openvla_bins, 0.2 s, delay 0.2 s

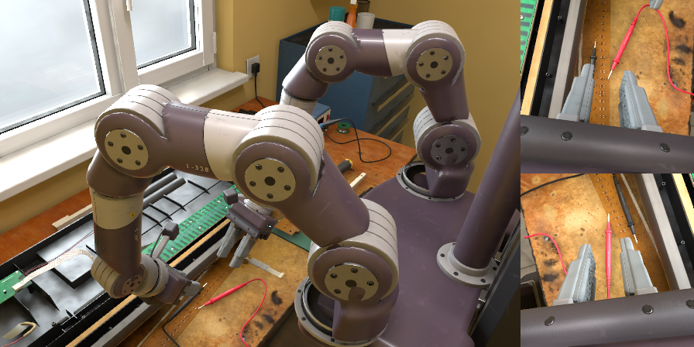R -66 183 928, -47 87 10, -71 -45 54, 30. L -152 223 861, 31 32 90, 80 42 -43, 30. Base. Camera 1553, 4 -82 -57

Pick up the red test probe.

125 146 139 128 129 129 81 128 128 128 128 128 128 82 128 128 128
